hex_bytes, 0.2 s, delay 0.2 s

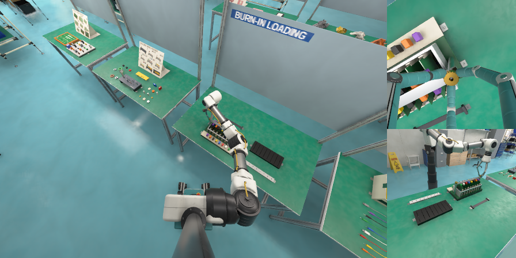R 154 1028 660, 0 100 0, 11 0 99, 19, tips 0 -16 198, 14 6 199, -14 7 199. Base. Camera 1198, 0 88 47, 100 0 0

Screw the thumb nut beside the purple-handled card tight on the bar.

8007FC800803800DA4F9F800800800800800800800800800800800800
